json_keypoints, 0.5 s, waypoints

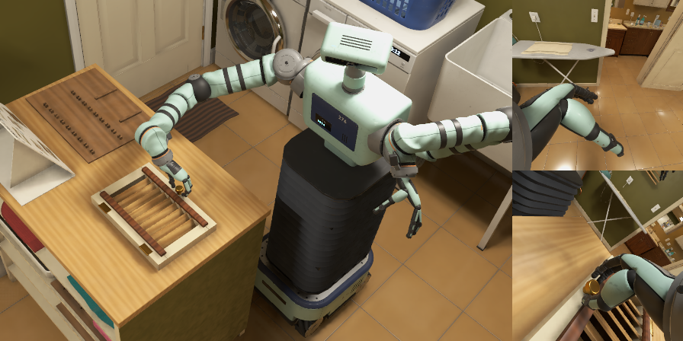R 553 -211 56, 0 1 -100, -22 98 1, 33, tips 13 16 104, 20 62 105, 5 61 105. L 371 397 355, 72 2 -69, 26 -93 25, 81, tips 13 10 103, 18 -89 104, 3 -89 105. Base. Camera 1316 740 1505, -51 -44 -74, -72 68 10
{"right": {"points": [553.5, -211.7, 175.8, 559.2, -236.7, 55.7, 547.6, -185.3, 56.0], "thumb": [12.7, 16.3, 104.3], "index": [20.2, 61.9, 105.2], "middle": [5.0, 61.3, 105.2]}, "left": {"points": [284.0, 394.3, 438.3, 384.0, 350.0, 367.8, 357.4, 443.8, 342.9], "thumb": [12.7, 10.3, 103.3], "index": [17.8, -89.0, 104.3], "middle": [3.4, -89.5, 105.3]}, "base": [0.0, 0.0, 0.000]}

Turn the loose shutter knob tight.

{"right": {"points": [552.8, -210.1, 177.2, 578.4, -217.2, 57.3, 528.0, -203.0, 57.2], "thumb": [12.5, 16.4, 104.3], "index": [20.6, 62.5, 105.2], "middle": [5.0, 61.3, 105.1]}, "left": {"points": [283.5, 395.0, 438.1, 383.5, 350.3, 367.9, 357.2, 444.1, 342.8], "middle": [3.4, -89.4, 105.3]}, "base": [0.0, 0.1, 0.000]}
